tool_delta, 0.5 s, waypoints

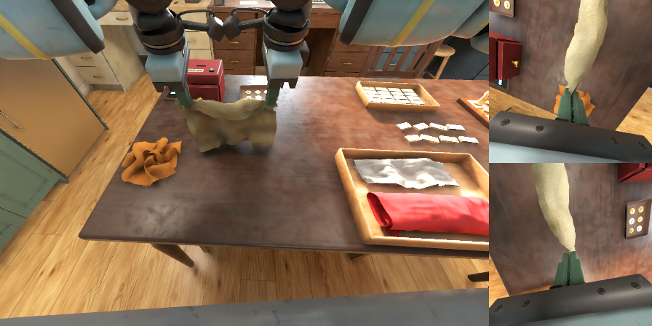R 59 230 361, -2 98 19, -6 -19 98, 2. L -128 230 351, -1 98 19, 5 19 -98, 2. Base. Head -3 52. Camera 424, 0 79 62, 100 0 0

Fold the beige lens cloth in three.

R501449526508500500498 L500550526492500500498
